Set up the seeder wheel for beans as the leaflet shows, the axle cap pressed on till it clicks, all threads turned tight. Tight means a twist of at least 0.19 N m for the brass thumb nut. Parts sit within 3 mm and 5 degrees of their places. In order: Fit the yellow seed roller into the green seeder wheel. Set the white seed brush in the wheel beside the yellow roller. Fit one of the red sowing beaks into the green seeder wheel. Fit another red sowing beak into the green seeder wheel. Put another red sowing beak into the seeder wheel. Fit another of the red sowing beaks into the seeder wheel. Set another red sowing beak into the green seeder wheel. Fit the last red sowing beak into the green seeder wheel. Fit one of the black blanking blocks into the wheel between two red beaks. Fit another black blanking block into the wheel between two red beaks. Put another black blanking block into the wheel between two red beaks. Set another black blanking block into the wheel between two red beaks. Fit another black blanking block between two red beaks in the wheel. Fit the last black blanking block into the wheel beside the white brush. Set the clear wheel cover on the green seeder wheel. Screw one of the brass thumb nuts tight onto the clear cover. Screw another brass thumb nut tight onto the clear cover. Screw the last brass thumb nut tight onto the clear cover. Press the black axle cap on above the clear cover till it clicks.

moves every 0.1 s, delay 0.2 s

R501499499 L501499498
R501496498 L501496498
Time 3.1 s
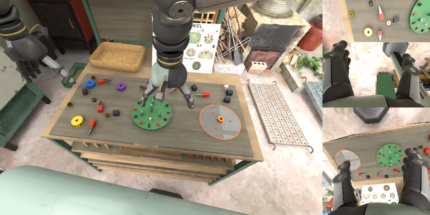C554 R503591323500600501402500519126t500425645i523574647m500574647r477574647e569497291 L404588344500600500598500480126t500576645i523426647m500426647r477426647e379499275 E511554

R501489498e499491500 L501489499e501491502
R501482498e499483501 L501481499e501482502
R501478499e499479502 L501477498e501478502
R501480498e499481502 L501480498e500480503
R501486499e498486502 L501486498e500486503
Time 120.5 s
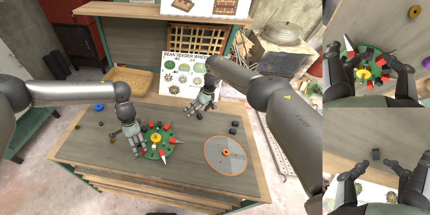C548 R558663390500600500405500469033t500474645i523602629m500525646r477601631e569568321 L458662344500600500435500576032t500525644i523410638m500476646r477409639e399562312 E500548

L443489517500463500500i500492494r500495496e473494483
L443490517500464500500t500501500i500495496r500496497e476496483
L443491517500466500500e480496485
L444490518501466501500r500496496e486489489
L444491517501466501500e489491491
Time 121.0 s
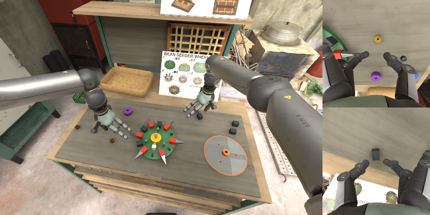C548 R558663390500600500405500468033t500474645i523602629m500525646r477601631e569568320 L431657353501600500403501523034t500527645i523398630m500475647r477401633e385560303 E500548

Re493502501 L443491518500465500500r500496496e493491494
L442493517500464500500r500496496e497493497
L442491518501464501500
L444492517501464501500
L452493514500466500500
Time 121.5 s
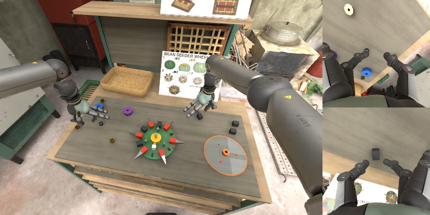C548 R558663390500600500405500468033t500474645i523602629m500525646r477601631e570568321 L400653363500600500409500458035t500527645i523397629m500475647r477401632e379555297 E500548

L461494511500469500500e512500511
L471495508501471501500e511498510
L480495506501475501500
L490498502500485501500
hold
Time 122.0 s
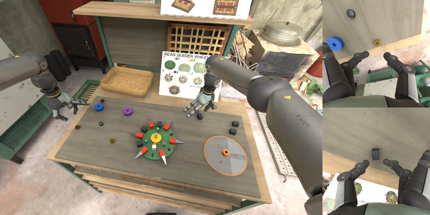C548 R558664390500600500405500468033t500474645i523602629m500525646r477601631e569568320 L376651370501600500452500412035t500527645i523397629m500475647r477401633e382556300 E500548

hold
L501498498501500500500
hold
hold
hold
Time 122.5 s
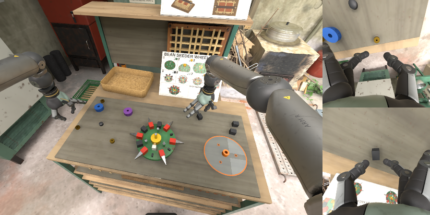C548 R558664390500600500405500468033t500474645i523602629m500525646r477601631e569568320 L375651371500600500457501410035t500527645i523397629m500475647r477401633e382556300 E500548

L502499499
R502500496
R502500495
R502499495
hold
hold
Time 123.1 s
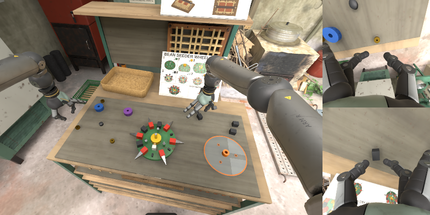C548 R558664390500600500405500468033t500474645i523602629m500525646r477601631e570568320 L375651371500600500457501410035t500527645i523397629m500475647r477401633e382556300 E500548

hold
R501512496
R501523496501501500500
R501523497e484518499
R501516498t500501500m500499500r500502498e481515501
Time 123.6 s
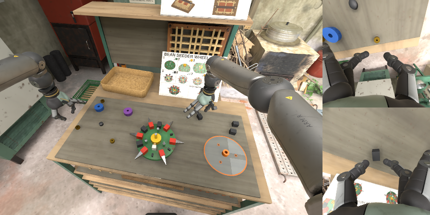C548 R559667389500600500405500469033t500474645i523602629m500525646r477601631e569571320 L375651371500600501457501410035t500527645i523397629m500475647r477401633e382556300 E500548

R501511497t500504500m500495500e482512500
R501507496t500508500e486509499
R501503496t500504500m500495500e489506500
Rt500504500m500495500e493503500
Rm500498500
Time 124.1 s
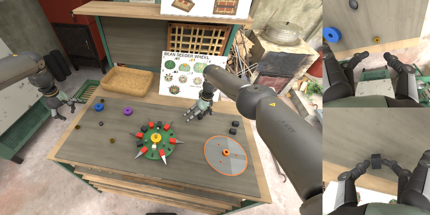C548 R559674390500600501405500469027t500477645i523602629m500521646r477600632e564575320 L375651371500600501457501410035t500527645i523397629m500475647r477401633e382556300 E500548

Rt500508498i500499501m500489496r500501499
Rt500515494i500496504m500477490r500498501
Rt500519492i500492506m500472486r500495504
Rt500517493i500493506m500474488r500494504
Ri500494505r500496503
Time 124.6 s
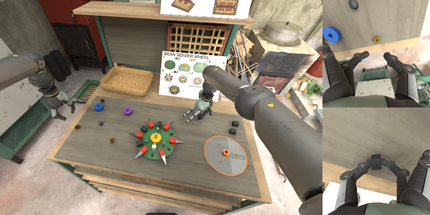C548 R559675390500600501405500469018t500481644i523600632m500517646r477597634e564575320 L375651371500600500457501410035t500527645i523397629m500475647r477401633e382556300 E500548

Ri500493505m500475489r500498502
Rt500516494m500476489
hold
R501498495i500496502m500477490r500499500
Rt500515494i500496503r500498501
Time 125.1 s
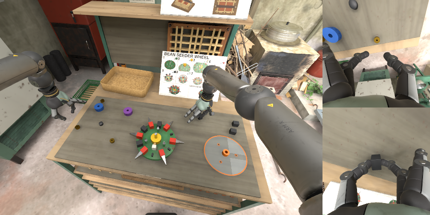C548 R559675390500600501405500469018t500481644i523590639m500517646r477589640e564575320 L375651371500600500457501410035t500527645i523397629m500475647r477401633e382556300 E500548

R501499495i500495503r500496502
Ri500497502r500495503
Ri500501499r500495503
R500494496500498500500i500501499m500478490r500496502
R500487495500495500500
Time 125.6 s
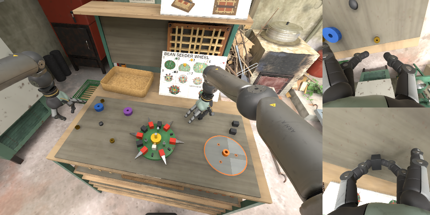C548 R559675389500600501405500469018t500481644i523584643m500517646r477586642e565575320 L375651371500600501457501410035t500527645i523397629m500475647r477401633e382556300 E500548

R495482491500488500500i500498501r500498501
R486482484500478500500i500497502r500498501
R474482478500470500500
R464483471499464500500
R456484466499461500500i500500499r500499500e504482501
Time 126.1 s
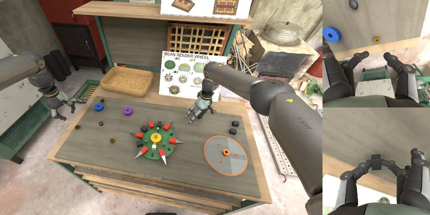C548 R555669387500600501412501452018t500481644i523584643m500517646r477581644e574570319 L375651371500600500457501410035t500527645i523397629m500475647r477401633e382556300 E500548

R452486464499459500500
R451489464499459500500i500500499r500498500
R452493463499460501500i500496502
R456496467500462501500
R462500471500464500500
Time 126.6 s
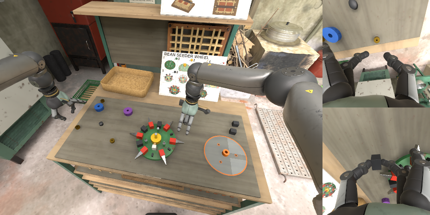C548 R532661370501600500467501406018t500481644i523582643m500517646r477579645e578561320 L375651371500600500457501410035t500527645i523397629m500475647r477401633e382556300 E500548

R473504479500470500500
R483509486499476501500
R492509493499484501500
R498505497
hold
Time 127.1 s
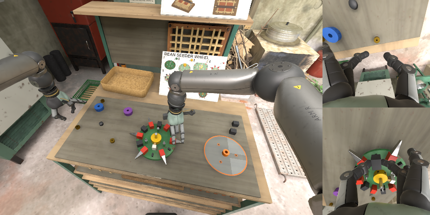C548 R514663357501600500527500404018t500481644i523578645m500517646r477578645e570559322 L376651371500600501457501410035t500527645i523397629m500475647r477401633e382556300 E500548

R501499498500500500500
hold
R502500500
R503502502
R503506502
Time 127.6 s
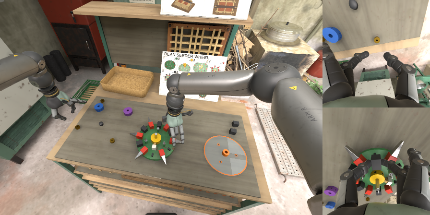C548 R513664357501600500533500406018t500481644i523578645m500517646r477578645e569560322 L376651371500600501457501410035t500527645i523397629m500475647r477401633e382556300 E500548

R502509500
R501510499
R501511499
R501509499
hold
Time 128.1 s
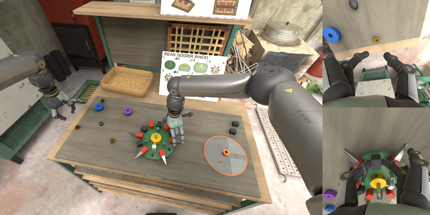C548 R514668358501600500533499405018t500481644i523578645m500517646r477578645e568562321 L376651371500600500457501410035t500527645i523397629m500475647r477401633e382556300 E500548

hold
Rt500511496m500483493
Rt500504499m500494498
Rt500499500m500500501
Rm500501500
Rt500499500
Rt500499500m500500499
Rt500498500i500502499m500502500r500502499
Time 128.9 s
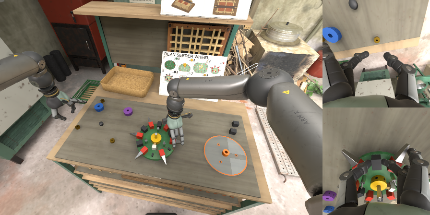C548 R514670358501600500533500405022t500480644i523578645m500519646r477578645e568563321 L376651371500600500457501410035t500527645i523397629m500475647r477401633e382556300 E500548

Rt500498500m500502500
R501498499
R502491499
R505484499500502500500t500499500i500504498m500502500r500504498e503488500
R518483500500506500500t500497500i500513492m500503500r500514493
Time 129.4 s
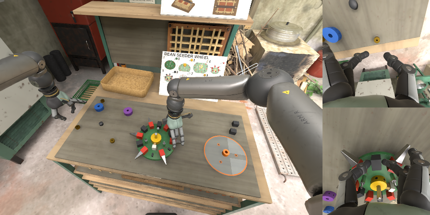C548 R514670358501600500533500405026t500478644i523579645m500521646r477579644e568563321 L376651371500600500457501410035t500527645i523397629m500475647r477401633e382556300 E500548

R532486500500509500500t500496500i500515491m500503500r500514492
R547491501500511501500i500515490r500513492
R557494502500512501500i500511492r500511492
R561497502500512500500i500507494r500508494
R560498502500511500500i500505496r500505496
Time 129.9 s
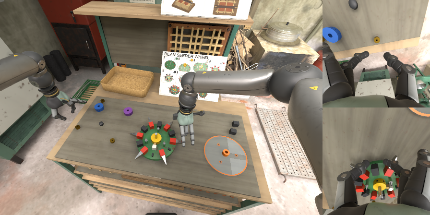C548 R533663359500600500516500401033t500474644i523598633m500524646r477598634e585558318 L376651371500600500457501410035t500527645i523397629m500475647r477401633e382556300 E500548

R560499502500511500500
R560499503500511500500
R561500503500511500500e528496484
R561501503500511500500
R561501502501511499500
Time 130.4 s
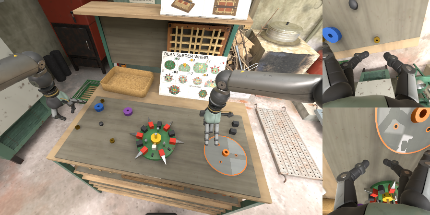C548 R565663361500600500496500400033t500474644i523603629m500524646r477602630e605556308 L375651371500600500457501410035t500527645i523397629m500475647r477401633e382556300 E500548

R560501502501511499500
R555501502500511500500
R546501501500510500500
R535501501500509500500
R524501500500508500500
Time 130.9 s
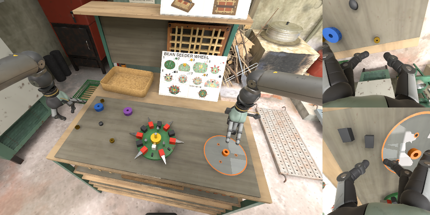C548 R595663362500600500475500403033t500474644i523603629m500524646r477602630e616557300 L375650371500600501457501410035t500527645i523397629m500475647r477401633e381556300 E500548

R513500500500505499500
L500499498
hold
hold
hold
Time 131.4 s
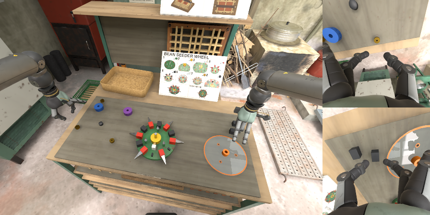C548 R602664363500600500468500405033t500474644i523603629m500524646r477602630e617558298 L375650371500600500457500410035t500527645i523397629m500475647r477401633e381556300 E500548

hold
R500499500
R499499501
R499499501
hold
hold
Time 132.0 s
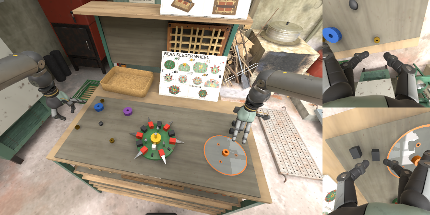C548 R601664363501600500468500405033t500474644i523603629m500524646r477602630e617558299 L375650371500600501457501410035t500527645i523397629m500475647r477401633e381556300 E500548

R501512499
R501523499501501501500
R501524499
R501516500t500501500m500499500
R500511498t500504500m500496500
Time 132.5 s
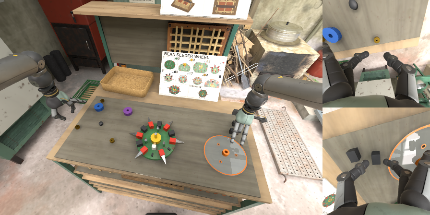C548 R602670364500600500467500405033t500474644i523603629m500524646r477602630e616560300 L375650371500600501457501410035t500527645i523397629m500475647r477401633e381556300 E500548

R500507498t500508500
R500504498t500504500m500496500
Rt500504500m500496500
R500499499t500504500m500496500
Rm500496500
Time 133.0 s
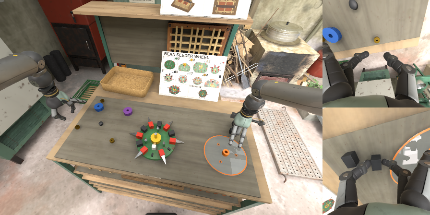C548 R602675364500600501467501405024t500479644i523603629m500520646r477602630e614564300 L375650371500600501457501410035t500527645i523397629m500475647r477401633e381556300 E500548

Rt500506498i500499501m500489496r500499500
Rt500513494i500496504m500478490r500497503
Rt500517493i500492506m500473487r500494505
Rt500516494i500493506m500476489r500493505
R500498499t500516494i500494505m500475489r500493505
R499492498i500493505r500493505
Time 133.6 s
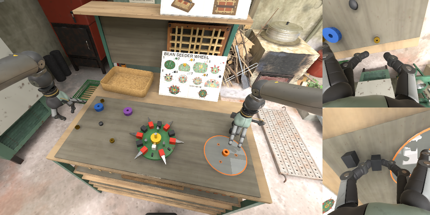C548 R602675364500600501467501405018t500481644i523596635m500517646r477595635e614564300 L375650371500600500457501410035t500527645i523397629m500475647r477401633e381556300 E500548

R496485497500501500500r500493504
R486483494500503500500r500493504
R473485491500504500500t500515494i500495503m500476490r500495503e498490503
R459485487499505500500i500495503r500494503e495492504
R449485484499506500500e493497506
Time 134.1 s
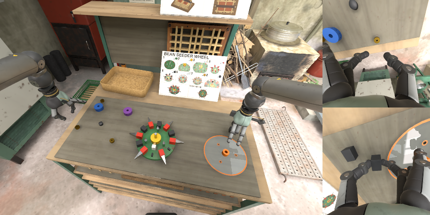C548 R595669362500600501464501407018t500482644i523588640m500517646r477585642e616560299 L375650371500600500457500410035t500527645i523397629m500475647r477401633e381556300 E500548

R444486481500506500500e491499509
R442488481500506500500t500514494i500498501m500477490r500496501e486497512
R441489480500506500500i500498501r500497501
R442490481500506500500t500514495i500498501
R442492480499506500500i500498501m500478491
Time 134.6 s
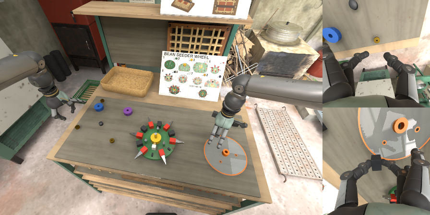C548 R566662353500600501454501411018t500482644i523584643m500517646r477578645e611558304 L375650371500600500457501410035t500527645i523397629m500475647r477401633e381556300 E500548

R443493481499506501500
R442494481500506501500
R442496481500506500500e461502521
R442498481500506500500e454493522
R444500481500506500500e453497519
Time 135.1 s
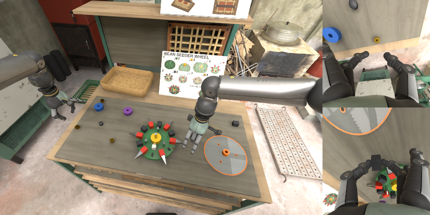C548 R537659344500600501445500416018t500481644i523582644m500517646r477578645e600560311 L375650371500600500457501410035t500527645i523397629m500475647r477401633e382556300 E500548

R451504484500505500500e458505514
R461508486500505501500e464511510
R475512491500504501500t500513495i500498500m500479491
R487513495500503501500
R497509497i500498501
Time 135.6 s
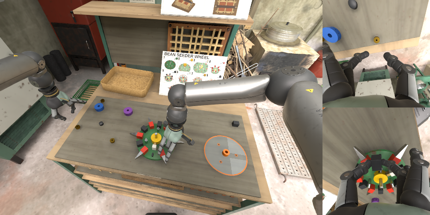C548 R511662336500600501437501422018t500481644i523582644m500517646r477578645e578561320 L376651371500600500457501410035t500527645i523397629m500475647r477401633e382556300 E500548

R500503498500501500500i500498501
hold
hold
hold
hold
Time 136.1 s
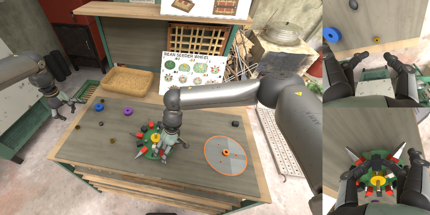C548 R509666335500600500435500424018t500481644i523578645m500517646r477578645e574564320 L376651371500600501457501410035t500527645i523397629m500475647r477401633e382556300 E500548

R503499499
hold
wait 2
R501500499
R502502499
R502506499
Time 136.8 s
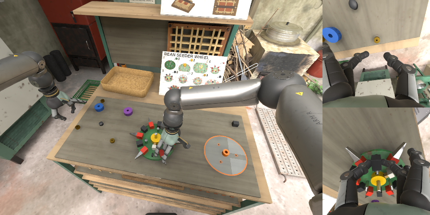C548 R509666335500600500435500424018t500481644i523578645m500517646r477578645e575564320 L376651371500600500457501410035t500527645i523397629m500475647r477401633e382556300 E500548

R502509499
R501511498500500501500
R501512499
hold
R501501499
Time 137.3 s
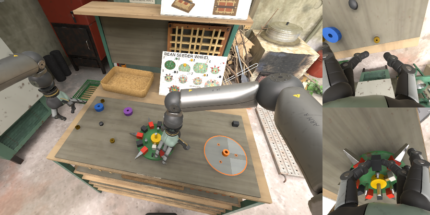C548 R510669335500600500435500424018t500481644i523578645m500517646r477578645e575566320 L376651371500600501457501410035t500527645i523397629m500475647r477401633e382556300 E500548

R501501499
hold
Rt500510497m500484494
Rt500503499m500494498
Rt500499500m500501500
hold
Rt500499500m500501500
Rt500499500i500499500m500501500
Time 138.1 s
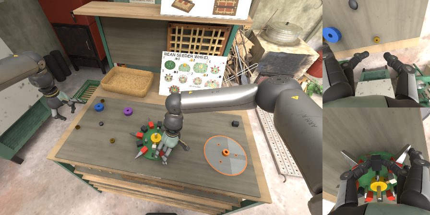C548 R509671335499600500435500424021t500480644i523579645m500518646r477578645e575568320 L376651371500600501457501410035t500527645i523397629m500475647r477401633e382556300 E500548

Rt500497500m500503500
hold
hold
Ri500498501m500503500
R501499499m500504500
R501491499i500497502
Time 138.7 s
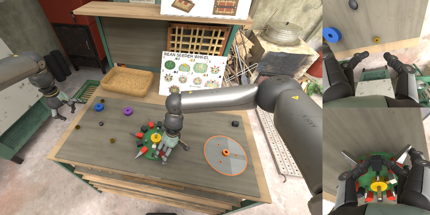C548 R510671335499600500435499424025t500477644i523580644m500520646r477578645e575568320 L376651371500600501457501410035t500527645i523397629m500475647r477401633e382556300 E500548

R503482500500499499500t500499500m500505501
R515478505500496500500t500497500i500510495r500511494
R529480511500493500500i500516491r500517491
R545485518500491500500i500519488r500515491
R555491523500491500500t500498500i500513491r500512491e534485490
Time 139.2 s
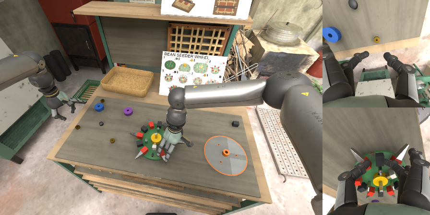C548 R514664337499600500438500421031t500476645i523583643m500525646r477584642e578564320 L376651371500600500457501410035t500527645i523397629m500475647r477401633e382556300 E500548

R560495526500492500500i500509493r500509493
R559497525500492500500i500506495r500507494
R559499525500492500500r500504497
R558500525501492500500
R559500525501493500500r500501499
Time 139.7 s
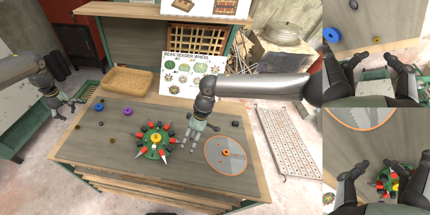C548 R543660350500600500451499413034t500473645i523601630m500525647r477601630e596557313 L375651371500600501457501410035t500527645i523397629m500475647r477401633e382556300 E500548

R561501526500493500500e513494492
R559502525500492500500
R558502525501492499500
R559503525501492499500
R558504524501492500500
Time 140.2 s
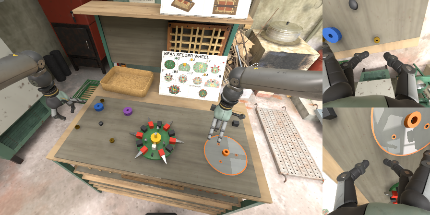C548 R575661364499600500464499407034t500473645i523602630m500525647r477602629e607553307 L375650371500600501457501410035t500527645i523397629m500475647r477401633e381556300 E500548

R553504522500493500500
R546503520500493499500
R535502516501493499500
R525501510501493500500
R513500504
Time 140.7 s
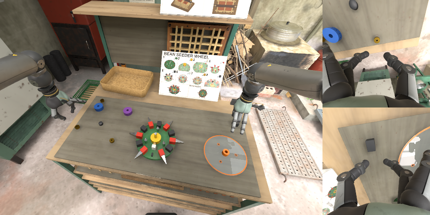C548 R604663378500600500479500402034t500473645i523602630m500525647r477602629e603557309 L375650371500600501457501410035t500527645i523397629m500475647r477401633e381555300 E500548

hold
hold
hold
hold
hold
hold
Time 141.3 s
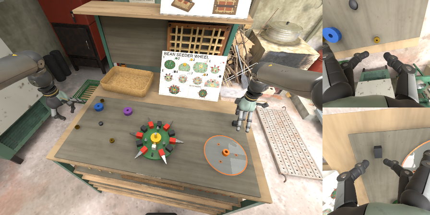C548 R608663379500600500482500402034t500473645i523602630m500525647r477602629e601559310 L375650371500600501457501410035t500527645i523397629m500475647r477401633e381555300 E500548

R499500497
hold
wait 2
R500508495500499500500
R500518492
R501522493
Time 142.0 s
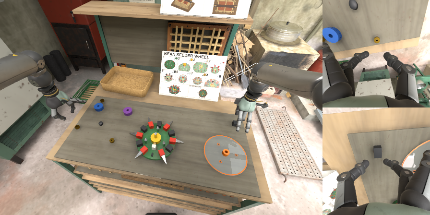C548 R608663379500600500482500402034t500473645i523602630m500525647r477602629e602559310 L375650371500600501457501410035t500527645i523397629m500475647r477401633e381555300 E500548

R501519497t500501500m500498500
R500514498t500504500m500495500
R499508499t500508500
R499504498t500504500m500495500
Rt500504500m500495500
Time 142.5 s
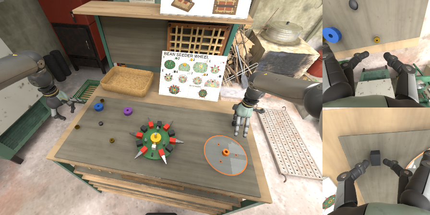C548 R608674377500600500483500401029t500475645i523602630m500522647r477602629e600565310 L375650371500600500457501410035t500527645i523397629m500475647r477401633e381556300 E500548

Rt500504500m500495500
Rt500507498i500498501m500489496r500498502
Rt500514494i500494505m500478490r500496504
Rt500517493i500494505m500473487r500494505
Rt500515494i500494505m500477489r500494505
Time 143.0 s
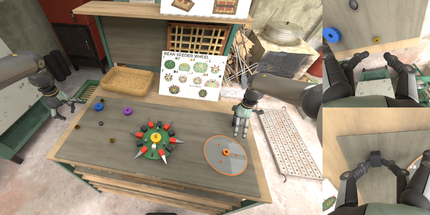C548 R608674377500600500483500401019t500480644i523600631m500517646r477601630e600566310 L375650371500600501457501410035t500527645i523397629m500475647r477401633e381555300 E500548

Rt500516494i500494505m500476489r500494505
R500497498t500515494i500493505m500477490r500493505
R498491497i500493504m500478490r500493505
R495485496500498499500i500493504r500494504
R483484491500489500500t500514495i500493504r500494504
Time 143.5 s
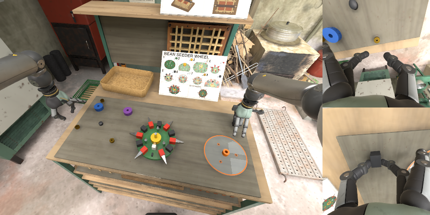C548 R608674377500600500483500401018t500481644i523591638m500517646r477592638e600565310 L375650371500600500457501410035t500527645i523397629m500475647r477401633e381555300 E500548

R471484486500480500500i500493504
R457484480500471500500i500493503m500478491
R448485477500465500500e505487497
R442486475500463500500i500496502e502491500
R442487474500465500500e496491503
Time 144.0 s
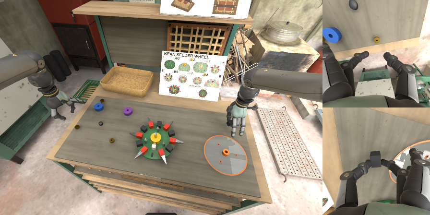C548 R592666371501600500518500402018t500481644i523580644m500517646r477585642e606556308 L375650371500600500457500410035t500527645i523397629m500475647r477401633e381556300 E500548

R440488474499466501500
R441489474499467501500
R441490474500467500500t500513495m500479491
R441490474500467500500m500480491
R441492474499467500500
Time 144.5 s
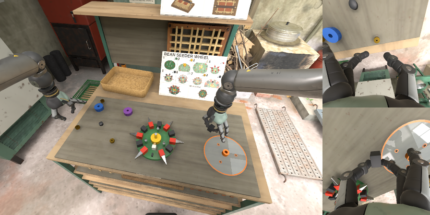C548 R561660358501600501574500432018t500481644i523577645m500517646r477585642e604551309 L375651371500600500457500410035t500527645i523397629m500475647r477401633e382556300 E500548

R441493474500470500500
R441494474500478501500e463495515
R441495474499487501500e458496515
R442497475e455502514
R441498474500499500500
